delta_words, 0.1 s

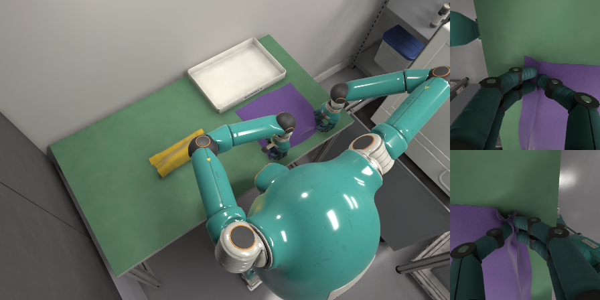R 434 1185 706, 1 100 -1, 53 -1 -85, 3, tips 0 -26 144, 12 -7 143, -12 -5 144. L 231 1186 578, 2 100 -2, -53 3 84, 0, tips 0 24 143, 12 7 143, -12 8 143. Base. Camera 1201, 2 89 45, 100 -2 0

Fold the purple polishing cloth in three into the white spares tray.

R right 2 down 2 near 2 tipnear 1 close 3t500507498i500499500m500497499 L right 1 near 1 tipaway 0 open 1t500495500i500502500m500501500 B500500500
